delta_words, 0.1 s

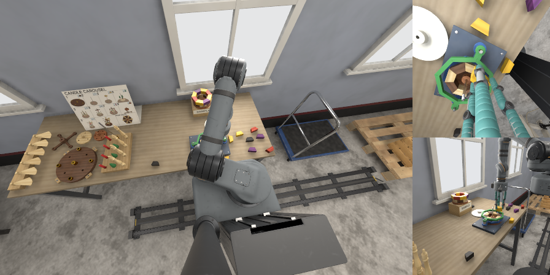R 83 818 406, 0 100 0, 97 0 -23, 40. Base. Camera 940, 0 89 46, 100 0 0

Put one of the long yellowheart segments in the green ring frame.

R down 4 tipaway 0 close 9
